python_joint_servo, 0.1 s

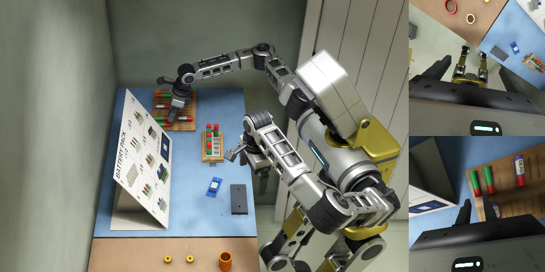R joints 106 95 -114 89 87 -64 19, 392 -582 66, 31 -6 -95, -40 -92 -7, 27. L joints 126 19 -87 96 -54 100 -98, 341 23 335, 0 0 -100, 0 -100 0, 110. Torso joints 409. Base. Camera 831 918 1484, -26 -67 -70, -93 36 0
right.servo_j([1.848, 1.654, -1.982, 1.547, 1.515, -1.116, 0.329])
right.gripper.move(0.027)
left.servo_j([2.195, 0.328, -1.516, 1.678, -0.947, 1.743, -1.717])
left.gripper.move(0.110)
torso.move(0.409)
base.move(0.000, 0.000, 0.000)

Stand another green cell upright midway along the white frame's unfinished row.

right.servo_j([1.827, 1.661, -1.990, 1.583, 1.443, -1.070, 0.309])
